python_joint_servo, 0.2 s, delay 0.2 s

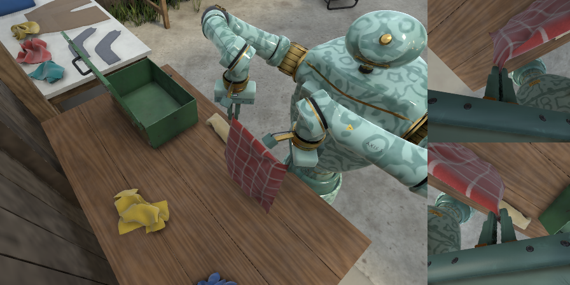R joints 135 45 -96 111 -103 121 -19, 429 -190 309, 0 0 -100, 70 -71 0, 8. L joints 132 21 -92 100 157 -114 71, 431 48 307, 0 0 -100, -71 -70 0, 3. Torso joints 254. Base. Camera 789 175 863, -36 -47 -81, -78 63 -2
right.servo_j([2.358, 0.783, -1.674, 1.939, -1.795, 2.111, -0.334])
right.gripper.move(0.008)
left.servo_j([2.298, 0.363, -1.612, 1.737, 2.747, -1.998, 1.247])
left.gripper.move(0.003)
torso.move(0.254)
base.move(0.000, 0.000, 0.000)

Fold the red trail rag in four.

right.servo_j([2.292, 0.795, -1.701, 2.015, -1.810, 2.012, -0.230])
right.gripper.move(0.004)
left.servo_j([2.225, 0.380, -1.636, 1.809, 2.635, -1.939, 1.260])
left.gripper.move(0.001)
